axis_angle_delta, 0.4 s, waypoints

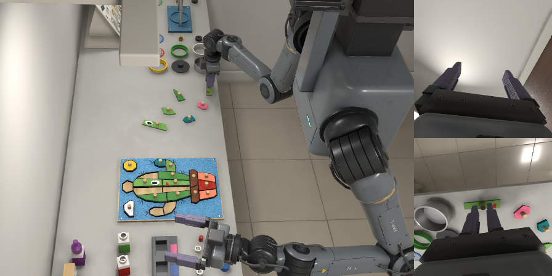R 242 -622 41, 0 0 -100, -9 100 0, 21. L 428 296 399, 97 -26 -3, 26 97 0, 94. Base. Camera 486 907 1470, -11 -65 -75, -99 8 8

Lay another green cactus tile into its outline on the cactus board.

right position: 0.1 0.0 -2.1; rotation: -0.90 0.22 0.38 0.1
left position: 0.0 0.0 0.0
